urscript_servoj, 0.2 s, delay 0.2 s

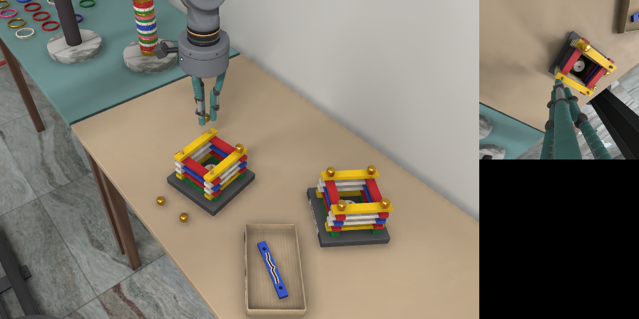R joints -4 6 60 79 -12 48 -11, 663 -3 143, 0 1 -100, -8 -100 -1, 17. Torso joints 863. Camera 256 -592 760, 45 51 -73, 78 -63 4
servoj([-0.0724, 0.1094, 1.0530, 1.3735, -0.2032, 0.8297, -0.1869])
rq_move(221)
set_torso([0.863])

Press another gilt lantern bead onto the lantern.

servoj([-0.0553, 0.1163, 1.0795, 1.3607, -0.2043, 0.8125, -0.2025])
rq_move(238)
